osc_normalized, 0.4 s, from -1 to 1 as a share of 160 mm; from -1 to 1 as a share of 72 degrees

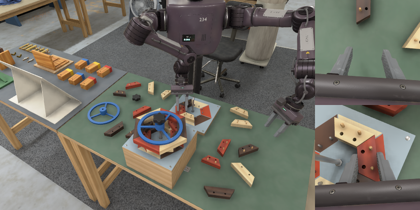R 393 -75 38, 59 -1 -81, -1 -100 0, 32. L 586 297 82, 12 -39 -91, -95 -30 0, 52. Base. Camera 1264 -133 822, -75 -6 -65, -3 100 -5

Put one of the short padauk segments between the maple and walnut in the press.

[0.000, -0.001, -0.003, -0.002, 0.001, 0.000, 0.15, 0.000, 0.000, 0.000, 0.000, 0.000, 0.000, 0.06, 0.000, 0.000, 0.000]
